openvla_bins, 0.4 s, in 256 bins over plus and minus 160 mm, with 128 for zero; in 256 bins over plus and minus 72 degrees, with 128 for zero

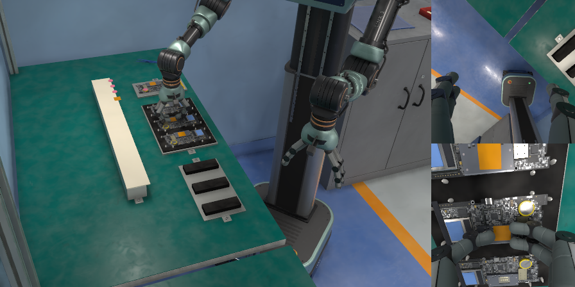R -155 -85 1717, -4 79 61, -95 17 -27, 18, tips 0 -19 129, 12 16 130, -12 16 130. L 249 70 1231, -4 79 62, -87 -33 37, 126, tips 0 75 145, 12 -74 147, -12 -74 147. Base. Camera 1004, 4 -79 -61

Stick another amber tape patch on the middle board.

128 128 128 128 128 128 22 128 132 129 128 124 128 128 124 128 128 128 128 128 128 128 255 128 128 128 128 128 128 128 128 128 128 128 128
